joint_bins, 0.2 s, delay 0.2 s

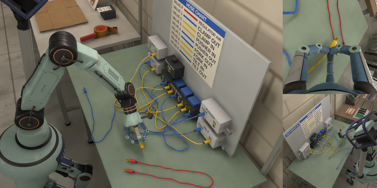R joints -11 18 120 112 -46 24, 450 -68 69, 27 -60 -75, -77 -61 20, 2, tips 0 -10 132, 6 3 129, -8 6 133. Torso joints 221. Base. Camera 447 -811 1105, 1 72 -70, 100 -2 0

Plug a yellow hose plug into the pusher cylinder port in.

136 122 129 112 149 117 0 128 129 128 128 128 128 128 128 128 128 128 128 128
